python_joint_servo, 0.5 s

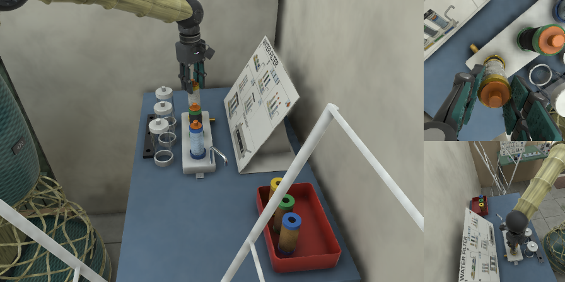R joints 141 -12 44 80 -21 -65 96, 701 251 177, 0 0 -100, -71 -70 0, 37. Torso joints 441. Camera 870 -714 721, -9 77 -63, 100 9 -3
arm.servo_j([2.453, -0.204, 0.768, 1.396, -0.367, -1.133, 1.683])
arm.gripper.move(0.037)
torso.move(0.441)

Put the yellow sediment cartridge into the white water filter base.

arm.servo_j([2.446, -0.209, 0.761, 1.406, -0.368, -1.113, 1.683])
arm.gripper.move(0.027)
